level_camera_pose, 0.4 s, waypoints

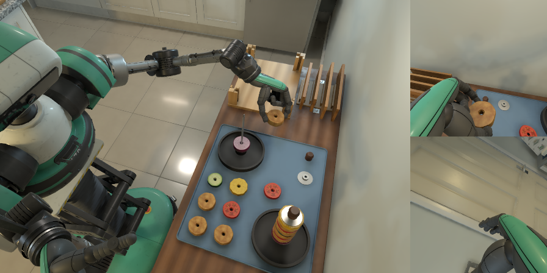R -127 395 49, 98 -17 -1, 1 11 -99, 96, tips 15 -12 123, 21 106 124, 4 106 125, -13 107 122, -28 104 102. L 173 662 534, 11 82 -56, -98 0 -19, 30, tips 16 -14 124, 15 -74 125, 6 -44 64, -10 -42 58, -22 -41 52. Base. Camera 855, -5 82 58, 100 6 0
R468599262598483499501511401096t500500500i500500500m500500500r500500500l500500500 L543665384511582444402500481030t500500500i500500500m500500500r500500500l500500500 B500500500

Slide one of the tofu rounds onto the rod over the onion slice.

R468599262599483499501511401096 L527653382519582446406499466016t501494499i501506500
